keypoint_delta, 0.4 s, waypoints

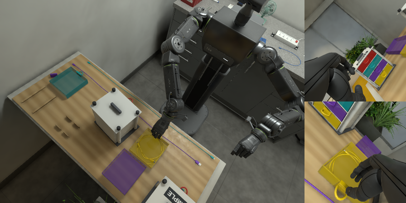R 171 929 350, -1 100 0, -56 0 -83, 19, tips 13 24 104, 17 55 105, 3 55 105, -11 56 102, -23 57 92. L 463 753 212, -34 86 -38, 75 50 44, 15, tips 14 -20 90, 14 -59 92, 5 -36 62, -8 -34 55, -18 -33 50. Base. Camera 1010, 12 85 51, 99 -14 0

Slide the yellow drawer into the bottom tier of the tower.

R499538499503499504497499497t500499500i500499500m500500500r500501500 L500500500499500500499500500t500500500i500500500m500500499r500500499l501500499 B500500500
